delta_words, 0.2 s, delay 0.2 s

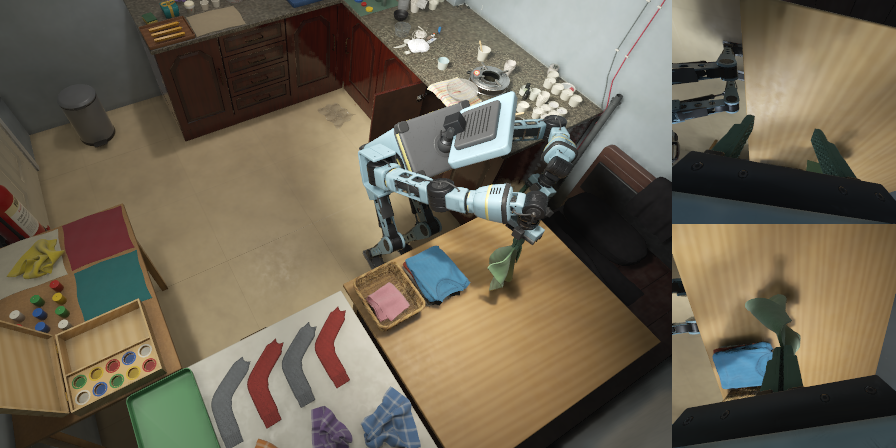R 670 1283 796, 7 99 -9, 61 -12 -78, 3. L 848 1453 1112, -30 94 -15, 45 0 -89, 79. Base. Camera 2361, 2 83 56, 100 -3 0

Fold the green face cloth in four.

R right 7 down 4 away 5 cw 7 tipright 1 close 2 L right 0
